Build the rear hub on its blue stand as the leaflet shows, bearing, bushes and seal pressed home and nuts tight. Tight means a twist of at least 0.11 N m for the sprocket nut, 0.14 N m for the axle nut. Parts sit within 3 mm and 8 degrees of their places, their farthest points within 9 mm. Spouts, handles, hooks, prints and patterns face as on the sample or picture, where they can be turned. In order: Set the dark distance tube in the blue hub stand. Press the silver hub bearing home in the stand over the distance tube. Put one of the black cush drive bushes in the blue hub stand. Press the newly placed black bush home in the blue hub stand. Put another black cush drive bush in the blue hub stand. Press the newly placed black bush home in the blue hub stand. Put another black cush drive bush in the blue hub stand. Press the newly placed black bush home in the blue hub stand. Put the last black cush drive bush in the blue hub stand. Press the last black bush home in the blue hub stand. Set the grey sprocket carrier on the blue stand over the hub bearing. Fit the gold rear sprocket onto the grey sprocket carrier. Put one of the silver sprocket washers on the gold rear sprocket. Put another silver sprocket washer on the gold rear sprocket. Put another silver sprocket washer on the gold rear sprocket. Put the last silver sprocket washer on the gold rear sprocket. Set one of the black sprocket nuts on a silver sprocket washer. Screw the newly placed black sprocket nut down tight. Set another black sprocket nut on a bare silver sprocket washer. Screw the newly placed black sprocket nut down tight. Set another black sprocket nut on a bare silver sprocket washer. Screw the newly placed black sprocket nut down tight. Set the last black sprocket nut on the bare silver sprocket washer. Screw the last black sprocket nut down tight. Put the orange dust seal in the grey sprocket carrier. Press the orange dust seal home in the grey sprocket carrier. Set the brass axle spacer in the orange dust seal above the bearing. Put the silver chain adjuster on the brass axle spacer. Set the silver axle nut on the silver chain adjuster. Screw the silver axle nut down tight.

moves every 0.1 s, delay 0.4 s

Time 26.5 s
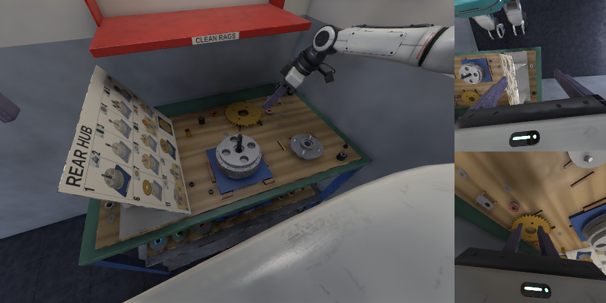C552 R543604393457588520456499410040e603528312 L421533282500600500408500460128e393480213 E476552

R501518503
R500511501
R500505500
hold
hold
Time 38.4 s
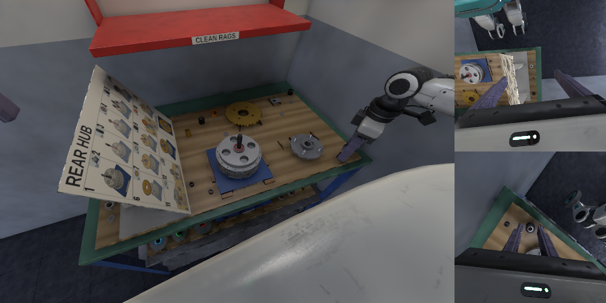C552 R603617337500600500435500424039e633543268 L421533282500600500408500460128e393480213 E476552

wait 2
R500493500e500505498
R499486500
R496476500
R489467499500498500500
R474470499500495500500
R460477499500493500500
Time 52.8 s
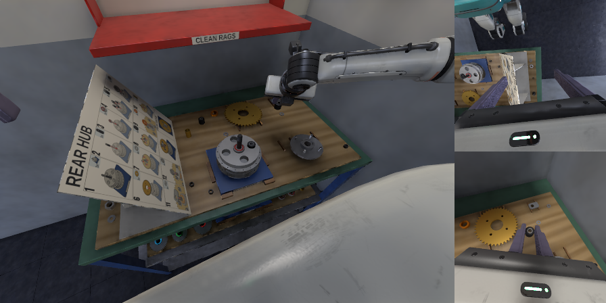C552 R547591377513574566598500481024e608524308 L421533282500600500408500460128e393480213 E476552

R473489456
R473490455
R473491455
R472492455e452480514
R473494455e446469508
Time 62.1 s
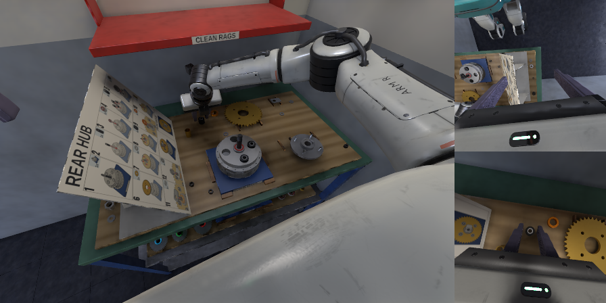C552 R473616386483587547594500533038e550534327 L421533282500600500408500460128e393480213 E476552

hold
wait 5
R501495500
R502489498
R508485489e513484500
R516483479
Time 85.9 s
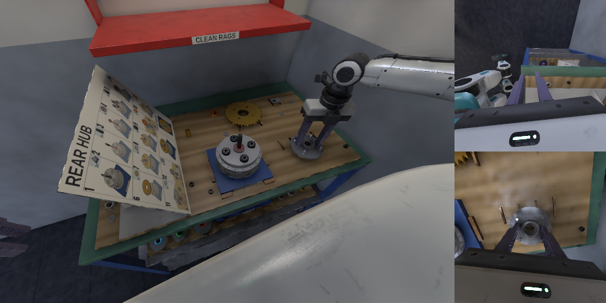C552 R574615347500600500600500500060e623533292 L400592265509599505451500587027e370535191 E476552

R500501500500500500490
R500501500500500500490
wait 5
R500495500
R500487500
R497473500
R492463498
R480461495500499500500 L500500500
R469464492500498500500
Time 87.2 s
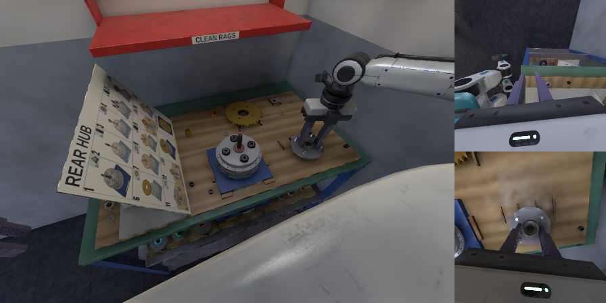C552 R574612347500600500600500500046e623533291 L400592265509599505451500587027e370535191 E476552

R462468490499498500500
R459470489500498500500e483480519
R459470489500497500500
R459470489500497501500
R459471489500498501500
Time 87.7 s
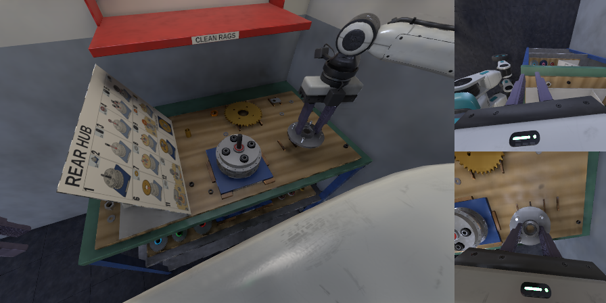C552 R561593344500600500600500503046e619528296 L400592265509599505451500587027e370535192 E476552

R459471489500498500500
R457474488500497500500
R455478488e468477516
R454486488500498501500e464479515
R454495488500497501500e464486515 Le500496499
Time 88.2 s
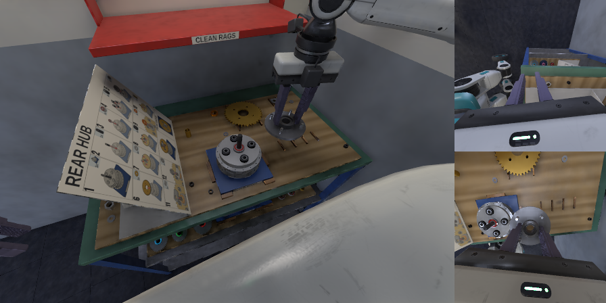C552 R538577338500600500600500507046e606517307 L400592265509599505451500587027e370535192 E476552

R462507489e469493513
R473517493500499501500e478500510
R486523496e488507507
R496524499e496509504
R500523500e499508503
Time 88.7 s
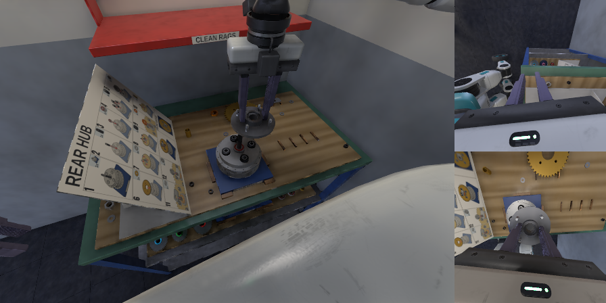C552 R514573331500600500599500512046e588508316 L400592266509599505451500587027e371534191 E476552

R500522500
R500516500
R501510500
hold
hold
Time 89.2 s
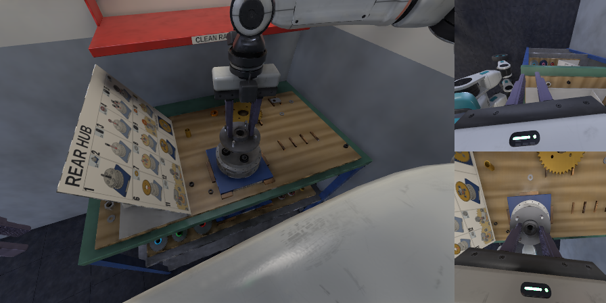C552 R510586330500600500599500512046e584512319 L400592266509599505451500587027e370534191 E476552

hold
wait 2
R500501499
R500503499
R500503500
R500503500
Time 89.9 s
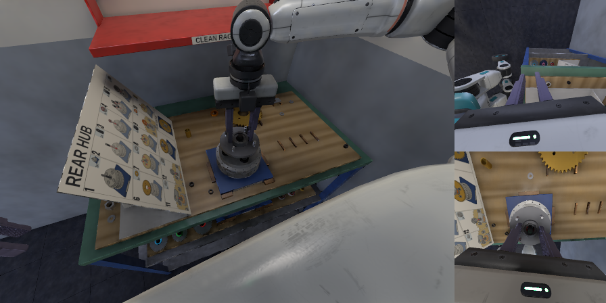C552 R510589330500600500599500512046e584513319 L400592265509599505451500587027e370534191 E476552

R500506500
R500509500
R500510500
R500509500
hold
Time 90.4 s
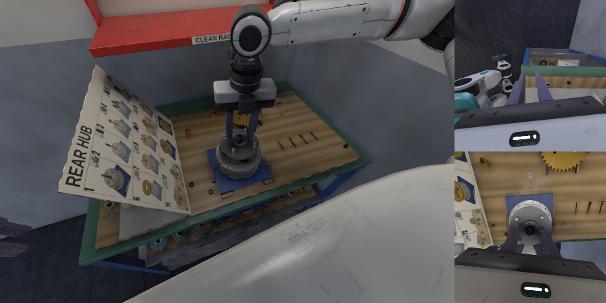C552 R510591330500600500599500512046e584514320 L400592266509599505451500587027e370534191 E476552

R500505500
hold
hold
hold
R500501500
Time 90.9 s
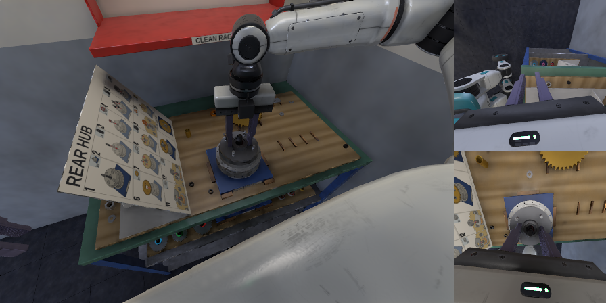C552 R510594330500600500599500510046e584516320 L400592266509599505451500587027e370534191 E476552

R500500500500498500510
R500500500500498500507
hold
hold
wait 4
R500494500
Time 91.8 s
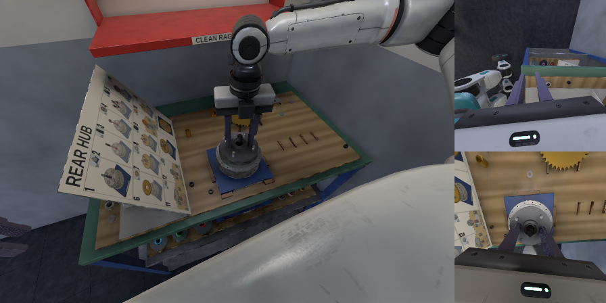C552 R510594330500600500599500511053e584516320 L400592265509599505451500587027e370534191 E476552

R500487500
R500476501e500488496
R501470504501500500493e500485495
R502482517504501500500
R504500531507501500485
R506515538509501501500
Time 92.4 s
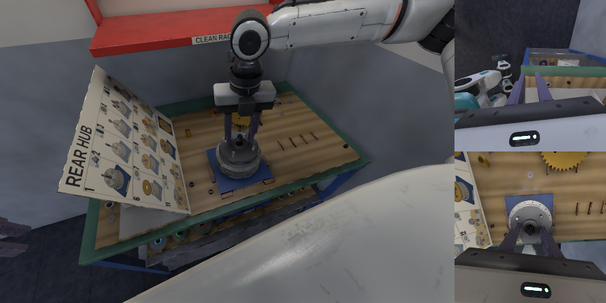C552 R510590330500600500599500512053e584513319 L400592265509599505451500587027e370535191 E476552

R506522539510501501477
R505525539511501501500e502509502
R504526540511501501493e501509502
R505525540511501502500e499512503
R505525540511501501500e500512503
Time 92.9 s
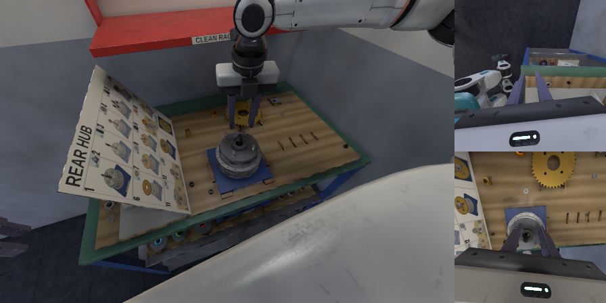C552 R512586342499600510599500511038e586513319 L400592265509599505451500587027e370534191 E476552

R505525540510502501500e497512504
R505523541510501501500e496512504
R505520543508501501500e492512505
R505517544505501501490
R505513544503500501500
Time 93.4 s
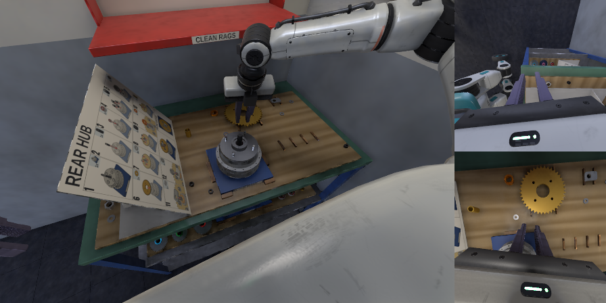C552 R515602366498595531600500508023e585520321 L400592266509599505451500587027e370534191 E476552

R504510541
R503512530501500500500
R501514519
R500513510
R500509503
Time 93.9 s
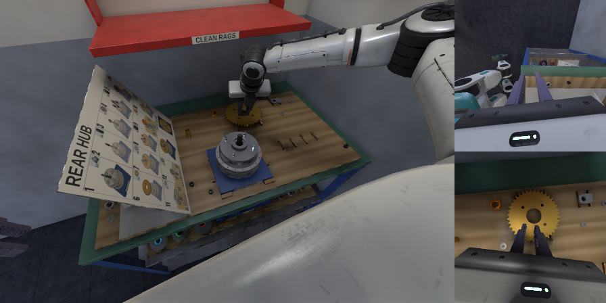C552 R518611390497592540600500507013e579527324 L400592265509599505451500587027e370534191 E476552

R500504500
hold
hold
hold
R500500500
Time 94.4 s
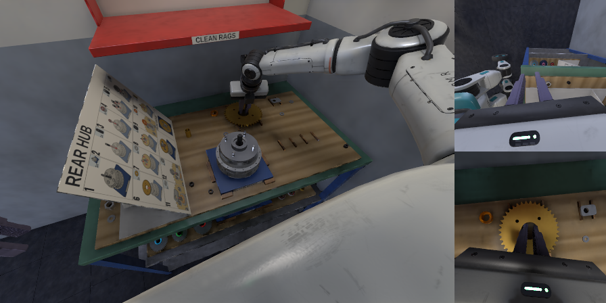C552 R519617398497591540600500507013e576531325 L400592265509599505451500587027e370534191 E476552

hold
hold
R500500500500500500515
hold
hold
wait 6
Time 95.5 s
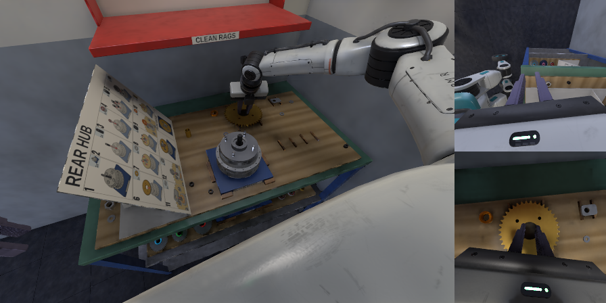C552 R519617398497591541600500507025e576531325 L400592265509599505451500587027e370534191 E476552

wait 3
R501494499
R503488495
R508480484e520485493
R515475471e530480489
R520475462
R522474458
R516468460
R507461465
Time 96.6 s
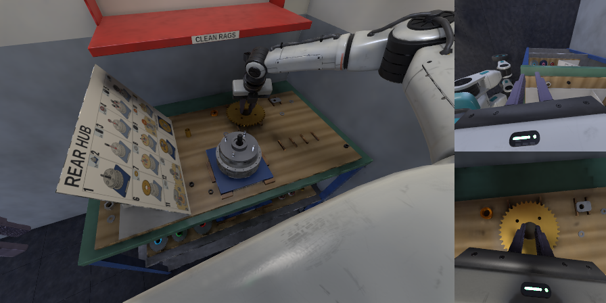C552 R523611390497591541600500507026e584526322 L400592265509599505451500587027e370534191 E476552

R495454472
R486452476
R480457472e494479498
R478465464
R477475457
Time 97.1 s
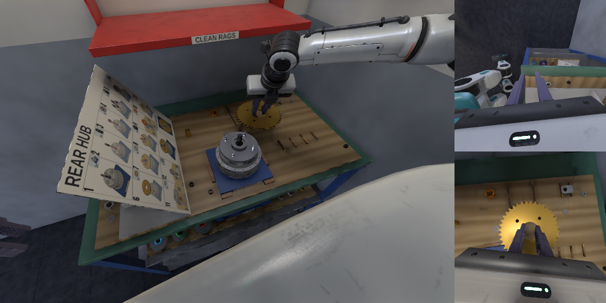C552 R529594370497591540600500507026e599520314 L400592265509599505451500587027e370534191 E476552

R477483453
R479486452
R480489453e481482503
R483500461
R487511472
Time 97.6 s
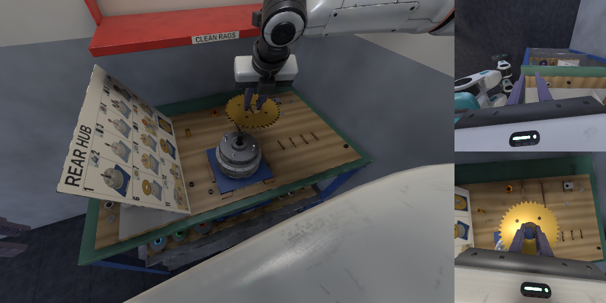C552 R519579352498591540600500507026e596512313 L400592265509599505451500587027e370534191 E476552

R493519484
R497520494
R499516498
R500509500
R500503499
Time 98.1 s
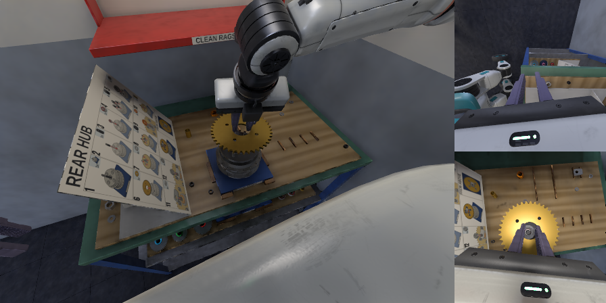C552 R510582332497591541600500507027e585507317 L400592265509599505451500587027e370534191 E476552

hold
hold
hold
hold
hold
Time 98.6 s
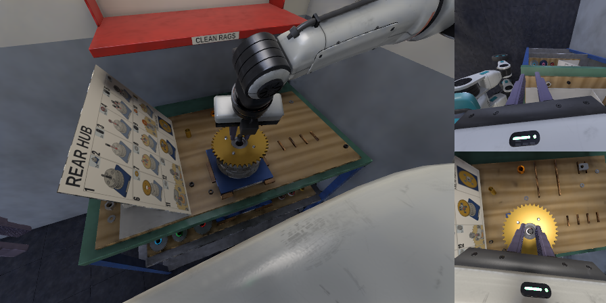C552 R510587332497591541600500507028e584509318 L400592266509599505451500587027e370534191 E476552

R500494500
R500487502
R499479508499500500500
R498476517497500500500
R496488531495500500500e501497498
R495505543494500499500
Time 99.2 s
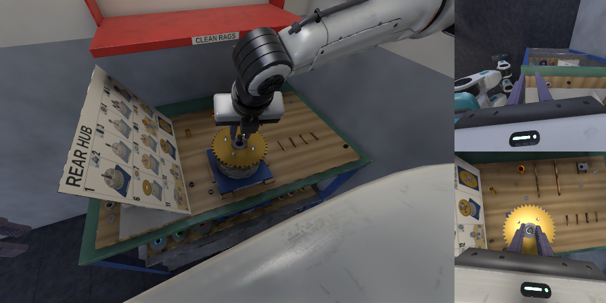C552 R510585332497591541600500507028e584508318 L400592265509599505451500587027e370534191 E476552

R494518545493500499500
R494527539493500500500
R496536527493500500500
R496544517493499500500
R495548512494499500500e486521509
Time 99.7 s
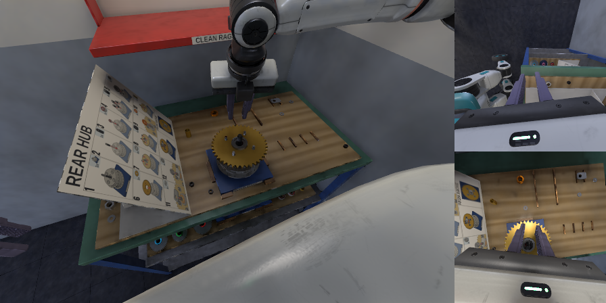C552 R508582350498595531600500507028e583509319 L400592265509599505451500587027e370534191 E476552

R493548512494500499505e480520509
R489542516494500499500
R486535520495500500500
R488529517496500501500
R493524511
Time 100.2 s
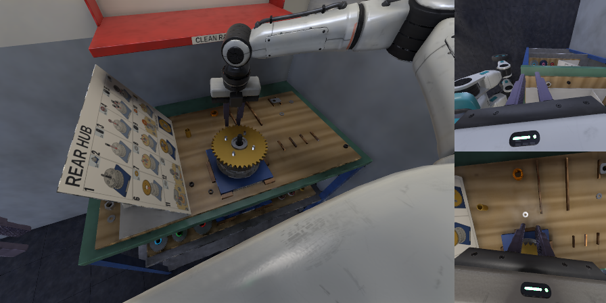C552 R505606360499599517600500507028e574521324 L400592265509599505451500587027e370534191 E476552

R497517505500500500500
R499510501
R499505500
hold
hold
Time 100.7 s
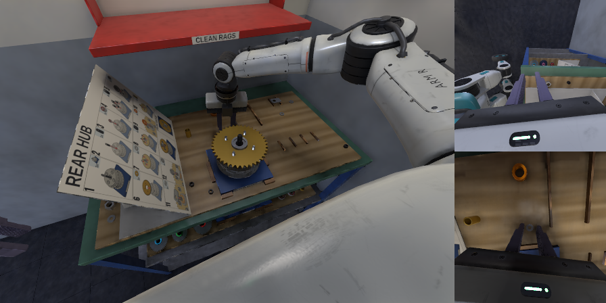C552 R500621368499599510600500507033e564531327 L400592265509599505451500587027e370534191 E476552

hold
hold
R500501500500500500467
hold
hold
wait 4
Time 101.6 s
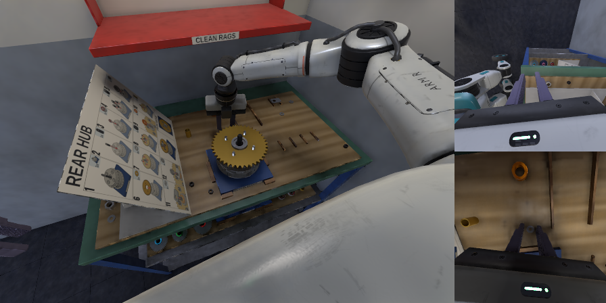C552 R500622368499599511600500507032e563532327 L400592266509599505451500587027e370534191 E476552

hold
R501495500
R504488500
R516480499501501500500e518484497
R529476497503501500500
R538475496503501500500
R544476496503501500500
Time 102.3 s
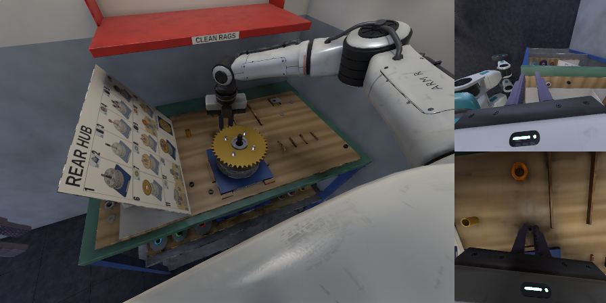C552 R501619368499599511600500507018e565531327 L400592265509599505451500587027e370534191 E476552

R545475496504501500500
R544474495504502500500
R538471490503503500500
R529467483501504499500e529490481
R508466475499505499500e512486489
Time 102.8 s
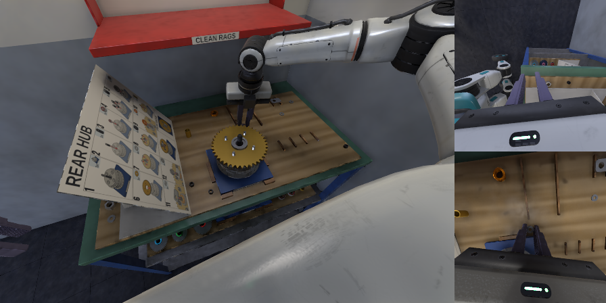C552 R521606366499598518600500505018e588523320 L400592265509599505451500587027e370534191 E476552

R487469469496507499500e494484500
R473473468494507499500e480483508
R466478469494506500500e474483510
R467487471495506500500e474487510
R471496475495505501500e477492509
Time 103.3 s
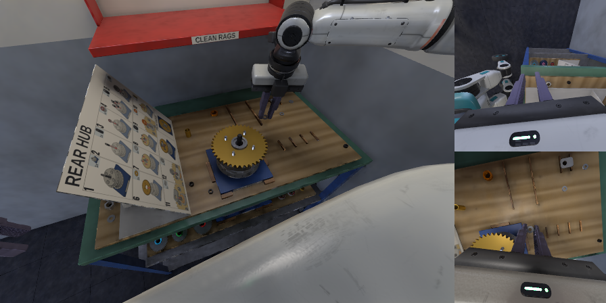C552 R531588355500598519600500496018e600517313 L400592266509599505451500587027e370534191 E476552

R482510484496503501500e486499506
R493520494
R498518499
R500511500
R500506500
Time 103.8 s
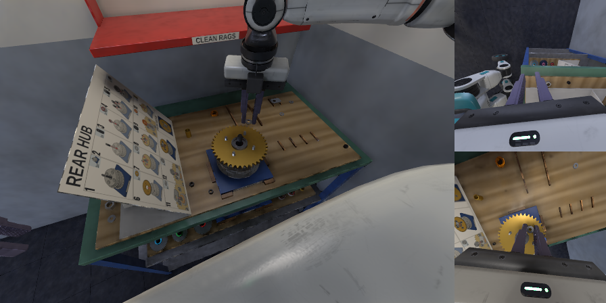C552 R516584341502599511599500487018e588511318 L400592266509599505451500587027e370534192 E476552

R500502500
hold
hold
hold
R500502501
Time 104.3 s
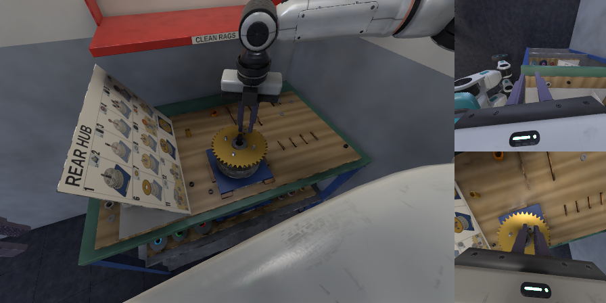C552 R515589340501599510599500486018e587513318 L400592266509599505451500587027e370534191 E476552

R500504502
R500506501
R500508500
R500508500
R500506500
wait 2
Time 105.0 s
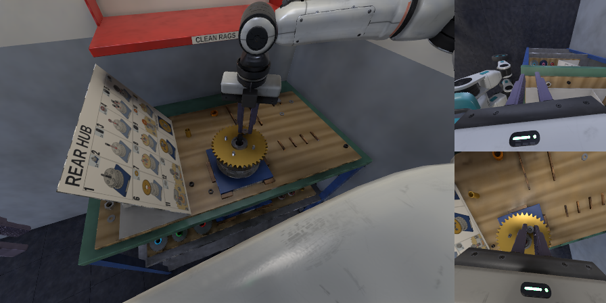C552 R515591341501599510599500486018e587514319 L400592265509599505451500587027e370534191 E476552

hold
R500500500500500500510
R500500500500500500506
hold
hold
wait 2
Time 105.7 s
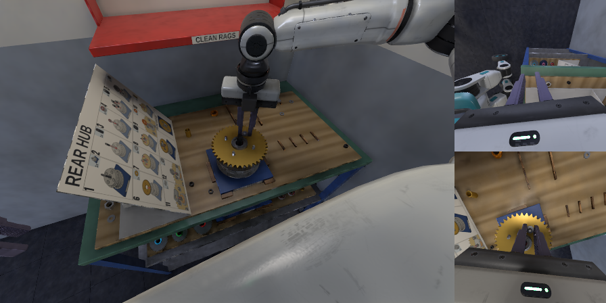C552 R515594341501599510599500487019e587515319 L400592265509599505451500587027e370534191 E476552

hold
hold
R500494500
R501488502
R508485509501501500500
R516486517503501500500
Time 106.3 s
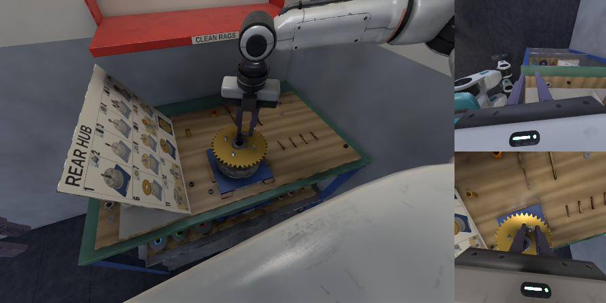C552 R515594341501599510599500487024e587515319 L400592265509599505451500587027e370534191 E476552

R524498526504501499500e516501493
R529512532504501499500e516506494
R530518534504501499500
R531518534505501499500
R531518534505501499500
